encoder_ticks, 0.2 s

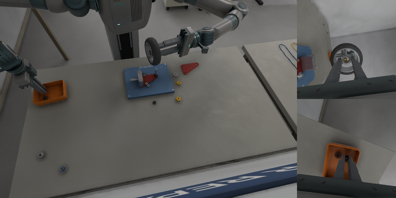R joints 51 109 -62 129 94 -75 -67, 311 -558 817, 0 0 -100, -100 0 0, 12. L joints 66 57 -70 131 148 -21 23, 453 18 1020, 0 -100 0, 0 0 100, 34. Torso joints 563. Base. Camera 896 -216 1508, -42 20 -88, 38 92 2
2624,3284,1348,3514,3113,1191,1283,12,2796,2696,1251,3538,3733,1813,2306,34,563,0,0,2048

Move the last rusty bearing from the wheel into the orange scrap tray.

2616,3281,1330,3516,3094,1214,1289,0,2790,2695,1257,3538,3737,1814,2302,0,563,0,0,2048
